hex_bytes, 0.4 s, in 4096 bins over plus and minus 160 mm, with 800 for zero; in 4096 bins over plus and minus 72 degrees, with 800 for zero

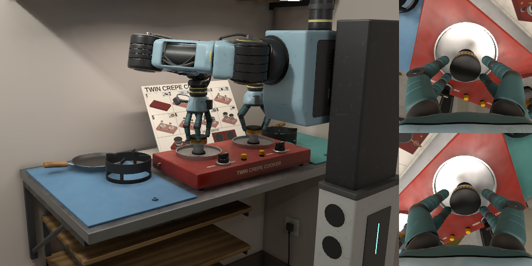R 205 337 1536, 0 100 0, 100 0 -1, 57, tips 18 -36 131, 19 36 131, -19 36 131, -19 -36 131. L -1 337 1390, 1 100 -1, 40 0 91, 56, tips 19 36 131, 19 -36 131, -19 -36 131, -19 36 131. Base. Camera 464, 0 23 97, 100 -1 0

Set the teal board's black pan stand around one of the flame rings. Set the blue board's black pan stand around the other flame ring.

8FB8D265282C7E279BAE78008587F58007A37F680079C7F78008657F78EA6FF64B7DC7EC852AFC7FE7A67F680085F7F68008647F68007A27F7800800800
